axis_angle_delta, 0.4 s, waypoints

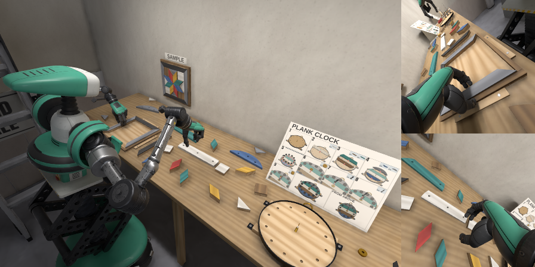R 400 -425 182, -1 0 -100, 100 -1 -1, 43, tips 15 18 124, 24 76 125, 7 76 125, -10 40 66, -21 39 59. L 386 193 31, 1 -2 -100, -1 100 -2, 34, tips 15 -22 124, 24 -71 126, 7 -71 126, -10 -42 56, -22 -41 51. Base. Camera -170 -952 764, 63 53 -57, 65 -76 2

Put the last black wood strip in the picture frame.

right position: 0.0 0.0 0.1; rotation: 0.39 -0.91 0.15 0.6; gripper: 4.3; thumb: 0.0 0.0 0.0; middle: -0.1 0.0 0.0; ring: 0.0 0.0 -0.1; little: 0.0 0.0 -0.1
left position: -0.2 -0.4 1.4; gripper: 3.6; thumb: 0.0 0.1 0.0; index: 0.0 -0.1 0.0; middle: 0.0 -0.1 0.0; ring: 0.0 0.2 0.8; little: 0.0 0.2 0.6
base: 0.0 0.0 0.0
